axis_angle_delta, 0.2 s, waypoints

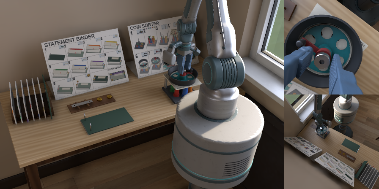R 448 -70 155, 0 0 -100, -37 93 0, 36. Base. Camera -826 689 1076, 74 -32 -59, -37 -93 3

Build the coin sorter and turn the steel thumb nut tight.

position: -0.7 -0.6 0.0; rotation: 0.00 0.00 1.00 29.0
base: 0.0 0.0 0.0
